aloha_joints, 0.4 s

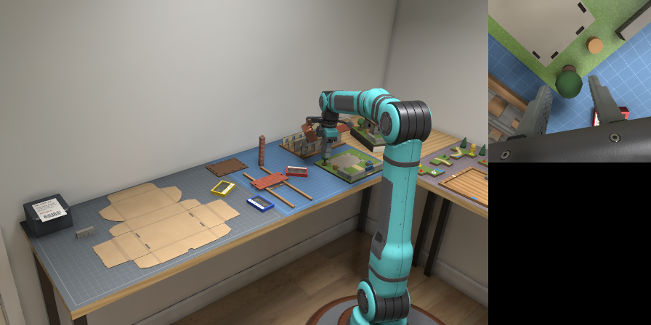R joints 26 3 106 0 71 -86, 610 -269 69, 0 0 -100, -86 50 0, 45. Base. Camera -553 1078 942, 69 -55 -47, -61 -79 3
[0.455, 0.050, 1.854, 0.000, 1.233, -1.498, 0.41, 0.000, 0.000, 0.000]

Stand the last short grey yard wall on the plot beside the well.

[0.354, 0.006, 1.838, 0.024, 1.291, -1.425, 0.29, 0.000, 0.000, 0.000]
